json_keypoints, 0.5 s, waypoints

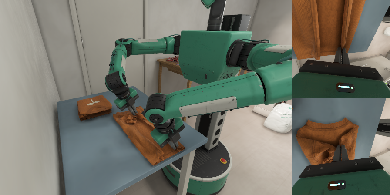R 561 -14 31, -40 0 -92, -91 -14 40, 4. L 533 266 25, -42 0 -91, -91 0 42, 3. Base. Camera 845 564 433, -47 -76 -44, -85 52 0
{"right": {"points": [609.5, -14.8, 140.4, 571.9, -12.8, 25.8, 550.4, -16.0, 35.2]}, "left": {"points": [583.5, 265.9, 133.6, 522.8, 266.3, 29.4, 544.0, 266.3, 19.7]}, "base": [0.0, 0.0, 0.000]}

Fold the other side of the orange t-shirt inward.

{"right": {"points": [609.4, -15.0, 140.9, 572.8, -12.9, 26.0, 549.7, -16.4, 36.1]}, "left": {"points": [578.6, 266.3, 135.0, 511.5, 266.7, 33.8, 545.4, 266.6, 18.2]}}
